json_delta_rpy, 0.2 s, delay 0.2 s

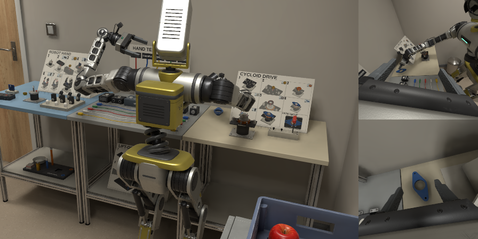R 659 -57 95, 70 0 -71, 1 -100 1, 82. L 340 291 404, 19 -94 -28, -90 -6 -43, 110. Base. Camera -1311 -551 704, 88 33 -35, 36 -93 3

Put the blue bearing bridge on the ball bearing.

{"right": {"position": {"x": 5.2, "y": 1.0, "z": -8.0}, "rotation": {"roll": 0.0, "pitch": 0.0, "yaw": -0.5}}}
